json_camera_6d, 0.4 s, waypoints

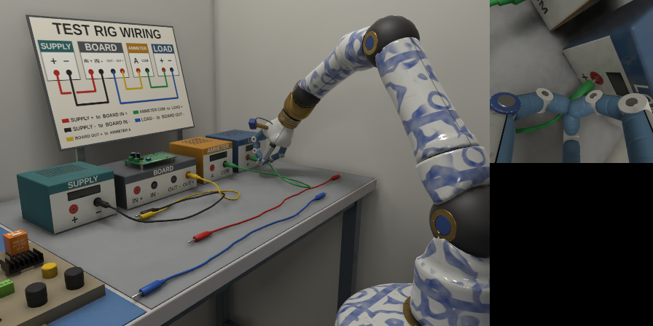R 43 -8 1188, -47 69 55, 23 -51 83, 1, tips 0 -10 133, 5 2 130, -8 5 134. Base. Camera 323, 0 -97 -25
{"arm": {"position": [0.043, -0.008, 1.188], "rotation": [-0.853, -0.516, -0.082, 0.229, -0.512, 0.828], "gripper": 0.001, "thumb": [0.000, -0.010, 0.133], "index": [0.005, 0.002, 0.130], "middle": [-0.008, 0.005, 0.134]}, "base": [0.000, 0.000, 0.000]}

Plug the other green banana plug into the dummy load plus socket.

{"arm": {"position": [0.031, -0.009, 1.195], "rotation": [-0.852, -0.517, -0.082, 0.230, -0.511, 0.828], "gripper": 0.000, "thumb": [0.000, -0.001, 0.127], "index": [-0.001, -0.001, 0.125], "middle": [0.004, -0.003, 0.124]}, "base": [0.000, 0.000, 0.000]}
